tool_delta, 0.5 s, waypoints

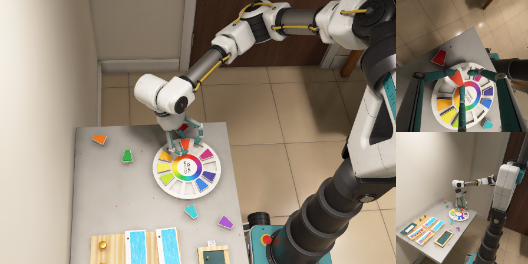R 81 1208 726, 39 92 3, 53 -20 -82, 40, tips 0 -28 199, 20 11 198, -25 15 199. Base. Camera 1251, 8 84 53, 100 -9 0

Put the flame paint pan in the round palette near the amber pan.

R498499506502501498486t500504499i500500500m505496499 B500500500
